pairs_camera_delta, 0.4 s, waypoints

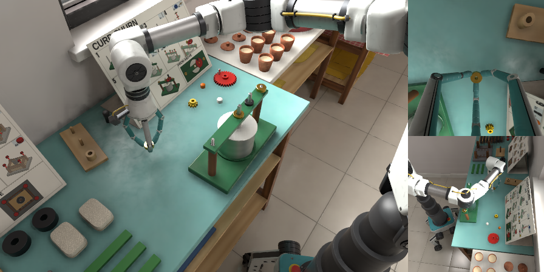R -164 26 903, -1 65 76, -31 -73 61, 24, tips 0 -17 198, 16 10 199, -16 10 199. Base. Camera 1556, 0 -65 -76

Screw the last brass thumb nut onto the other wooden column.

position x=+78 y=-20 z=-76 rotation rx=+0.1 ry=-30.7 rz=-36.6 grip=-15 thumb thumb_x=+0 thumb_y=+12 thumb_z=-4 index index_x=-17 index_y=-10 index_z=-7 middle middle_x=+16 middle_y=-10 middle_z=-6 | base forward=+0 left=+0 turn_left=+0.0
